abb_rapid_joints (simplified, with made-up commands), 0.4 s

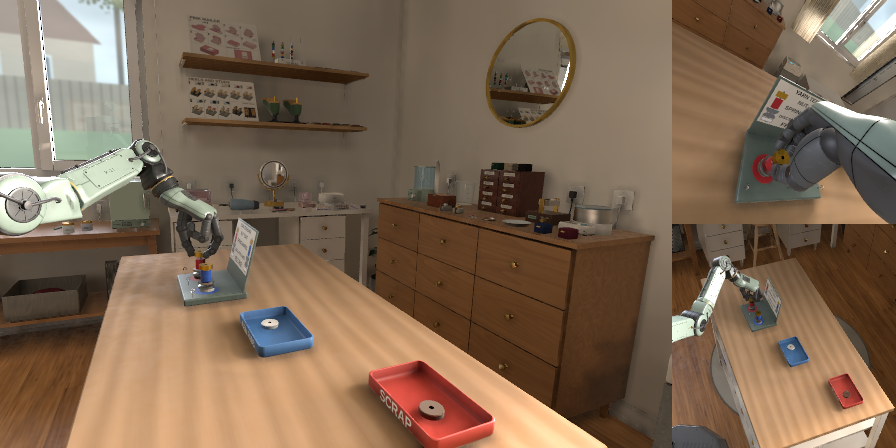R joints -77 46 63 -36 -96 67, 353 657 90, 0 0 -100, 100 3 0, 22, tips 20 35 148, 31 76 150, 8 76 150, -13 49 71. Torso joints 591. Base. Camera 698 -331 345, 0 98 -18, 100 0 2
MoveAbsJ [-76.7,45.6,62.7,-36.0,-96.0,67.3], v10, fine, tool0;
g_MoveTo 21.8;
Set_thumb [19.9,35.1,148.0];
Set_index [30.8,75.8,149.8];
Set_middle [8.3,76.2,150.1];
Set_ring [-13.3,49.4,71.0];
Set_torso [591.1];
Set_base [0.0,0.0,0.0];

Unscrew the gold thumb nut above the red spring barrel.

MoveAbsJ [-72.0,37.4,78.4,-21.0,-85.2,32.4], v200, fine, tool0;
g_MoveTo 7.3;
Set_thumb [20.5,43.7,145.9];
Set_index [30.3,72.2,148.8];
Set_middle [8.1,71.7,148.6];
Set_ring [-13.3,50.1,68.5];
Set_base [0.1,0.0,0.0];
